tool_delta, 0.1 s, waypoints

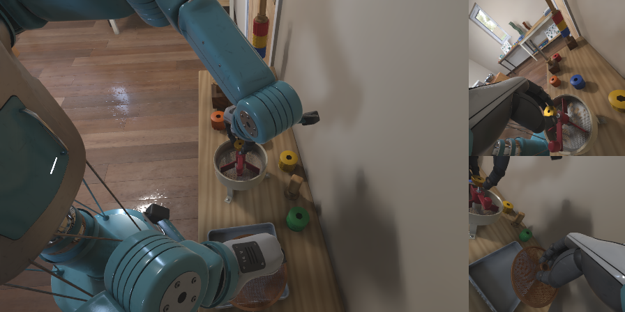R 23 432 87, -1 100 0, 95 1 33, 13, tips 14 32 124, 24 60 125, 6 61 124. L 11 435 343, 0 100 0, 46 0 -89, 19, tips 14 -31 124, 24 -64 125, 6 -66 125. Base. Camera 586, -1 81 58, 100 1 0

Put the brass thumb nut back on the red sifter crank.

R501500500499500501487t500508498i499496499m500496498 L500500499500500500486t501484495i499508497m499508497 B500500500
